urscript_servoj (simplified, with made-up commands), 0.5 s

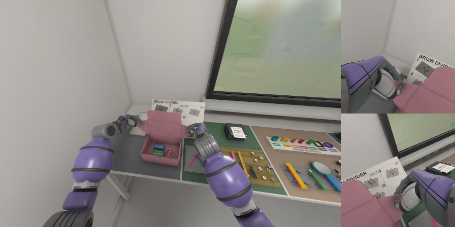R joints 34 12 -25 104 -12 -58 96, 585 -84 171, 56 54 -64, 70 -72 0, 8, tips 16 37 122, 21 58 124, 4 62 124, -12 66 121. L joints 39 13 3 90 33 -51 41, 623 194 172, 39 -67 -63, -87 -50 0, 8, tips 16 -37 122, 21 -58 123, 4 -62 124, -13 -65 121. Torso joints 469. Base. Camera 153 3 635, 77 3 -64, 3 -100 0
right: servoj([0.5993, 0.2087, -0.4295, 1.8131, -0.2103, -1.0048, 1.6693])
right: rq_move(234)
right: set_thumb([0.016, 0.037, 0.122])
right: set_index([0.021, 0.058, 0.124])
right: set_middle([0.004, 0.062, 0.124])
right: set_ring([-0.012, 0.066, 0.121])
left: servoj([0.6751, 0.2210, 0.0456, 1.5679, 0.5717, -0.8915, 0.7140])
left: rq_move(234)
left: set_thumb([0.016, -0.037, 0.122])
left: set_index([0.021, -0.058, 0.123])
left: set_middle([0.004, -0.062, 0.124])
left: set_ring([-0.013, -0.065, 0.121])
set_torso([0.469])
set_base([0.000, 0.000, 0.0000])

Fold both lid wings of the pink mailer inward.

right: servoj([0.5978, 0.2087, -0.4293, 1.8150, -0.2103, -1.0051, 1.6697])
right: rq_move(254)
right: set_thumb([0.017, 0.044, 0.120])
right: set_index([0.021, 0.053, 0.123])
right: set_middle([0.004, 0.057, 0.124])
right: set_ring([-0.012, 0.065, 0.121])
left: servoj([0.6736, 0.2208, 0.0461, 1.5702, 0.5717, -0.8926, 0.7153])
left: rq_move(255)
left: set_thumb([0.017, -0.045, 0.120])
left: set_index([0.021, -0.054, 0.123])
left: set_middle([0.004, -0.058, 0.124])
left: set_ring([-0.012, -0.064, 0.121])
